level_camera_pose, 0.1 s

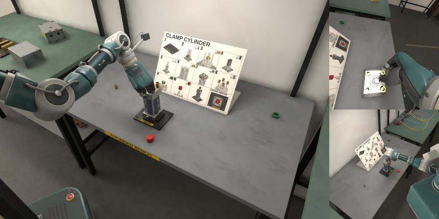R -89 578 759, 17 93 34, 53 21 -82, 2, tips 15 34 124, 16 58 126, 6 45 63, -10 43 55, -22 42 51. Base. Camera 771, -4 67 74, 100 6 0
R478645440517593534553521418002t500500500i500500500m500500500r500500500l500500500 B500500500

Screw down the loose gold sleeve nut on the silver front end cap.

R478645440506593537574521436003t500499500i500500499m500500501r500499500
